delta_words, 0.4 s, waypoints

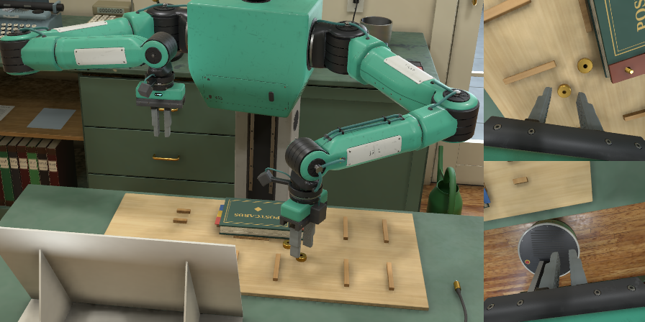R -183 762 1648, 0 100 1, -99 0 11, 15. L 142 873 1316, 0 100 0, 60 0 80, 40. Base. Camera 915, 1 45 89, 100 -2 0

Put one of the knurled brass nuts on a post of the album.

R right 0 tipaway 0 L down 18 away 1 tipaway 0 B500500500
